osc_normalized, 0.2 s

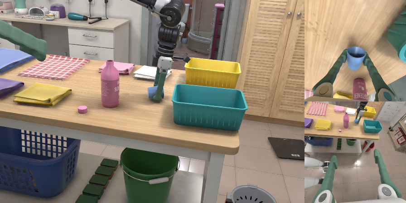R 404 -20 1160, 17 75 -64, 95 4 30, 124. L 530 659 846, -13 -4 -99, 33 -94 -1, 47. Camera 733 -414 1302, -18 89 -41, 97 22 5

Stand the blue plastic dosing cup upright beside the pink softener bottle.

[0.000, 0.000, 0.000, 0.000, 0.000, 0.000, -1.00, -0.002, 0.003, 0.108, 0.000, 0.000, 0.000, 0.34]
